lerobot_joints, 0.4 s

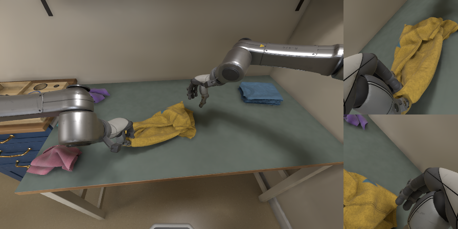R joints 83 62 -79 102 -101 48 -145, 619 -106 934, -3 6 -100, 86 51 0, 49, tips 13 19 134, 25 84 135, 6 84 135, -11 84 131. L joints 59 71 -60 140 -130 73 -112, 442 170 872, 0 0 -100, -95 32 0, 0, tips 19 -51 131, 21 -65 136, 5 -60 135, -12 -55 131. Torso joints 647. Base. Head 0 46. Camera 136 1 1347, 69 0 -72, 0 -100 0
{"right_j1.pos": 83.0, "right_j2.pos": 61.7, "right_j3.pos": -79.0, "right_j4.pos": 102.2, "right_j5.pos": -101.5, "right_j6.pos": 48.0, "right_j7.pos": -144.8, "right_grip.pos": 47, "right_thumb_x.pos": 13.3, "right_thumb_y.pos": 18.6, "right_thumb_z.pos": 134.1, "right_index_x.pos": 24.8, "right_index_y.pos": 83.6, "right_index_z.pos": 135.2, "right_middle_x.pos": 6.4, "right_middle_y.pos": 83.8, "right_middle_z.pos": 135.4, "right_ring_x.pos": -11.3, "right_ring_y.pos": 84.3, "right_ring_z.pos": 131.3, "left_j1.pos": 59.4, "left_j2.pos": 70.8, "left_j3.pos": -60.3, "left_j4.pos": 140.0, "left_j5.pos": -129.5, "left_j6.pos": 72.9, "left_j7.pos": -112.5, "left_grip.pos": 0, "left_thumb_x.pos": 18.8, "left_thumb_y.pos": -50.7, "left_thumb_z.pos": 131.0, "left_index_x.pos": 21.4, "left_index_y.pos": -65.4, "left_index_z.pos": 136.3, "left_middle_x.pos": 5.3, "left_middle_y.pos": -59.5, "left_middle_z.pos": 134.8, "left_ring_x.pos": -11.5, "left_ring_y.pos": -55.5, "left_ring_z.pos": 131.3, "t1.pos": 647.1, "forward.pos": 0.0, "left.pos": 0.0, "turn_left.pos": 0.0, "pan.pos": 0.1, "tilt.pos": 45.9}

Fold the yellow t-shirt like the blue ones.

{"right_j1.pos": 81.6, "right_j2.pos": 65.4, "right_j3.pos": -77.0, "right_j4.pos": 103.8, "right_j5.pos": -97.3, "right_j6.pos": 47.0, "right_j7.pos": -141.4, "right_grip.pos": 48, "right_thumb_x.pos": 13.6, "right_thumb_y.pos": 18.2, "right_thumb_z.pos": 134.1, "right_index_x.pos": 24.8, "right_index_y.pos": 83.8, "right_index_z.pos": 135.2, "right_middle_x.pos": 6.4, "right_middle_y.pos": 83.9, "right_middle_z.pos": 135.4, "right_ring_x.pos": -11.3, "right_ring_y.pos": 84.5, "right_ring_z.pos": 131.3, "left_j1.pos": 67.5, "left_j2.pos": 73.6, "left_j3.pos": -56.6, "left_j4.pos": 136.4, "left_j5.pos": -114.8, "left_j6.pos": 70.0, "left_j7.pos": -123.0, "left_grip.pos": 0, "left_thumb_x.pos": 21.8, "left_thumb_y.pos": -77.1, "left_thumb_z.pos": 115.6, "left_index_x.pos": 21.2, "left_index_y.pos": -39.9, "left_index_z.pos": 124.8, "left_middle_x.pos": 5.5, "left_middle_y.pos": -49.0, "left_middle_z.pos": 129.7, "left_ring_x.pos": -11.5, "left_ring_y.pos": -55.4, "left_ring_z.pos": 131.3, "t1.pos": 647.0, "forward.pos": -0.2, "left.pos": 0.1, "turn_left.pos": 0.0, "pan.pos": 0.1, "tilt.pos": 45.9}
